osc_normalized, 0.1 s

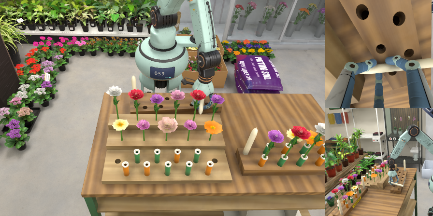R 429 166 52, 1 0 -100, -63 78 0, 26, tips 0 -15 146, 23 12 144, -19 11 147. Base. Camera 1262 -60 820, -73 4 -69, 3 100 3

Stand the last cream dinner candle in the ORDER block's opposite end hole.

[-0.001, 0.000, 0.012, 0.000, 0.000, 0.000, 0.86, 0.000, 0.000, 0.000, -0.001, 0.000, -0.006, -0.001, -0.001, -0.006, 0.000, 0.000, 0.000]
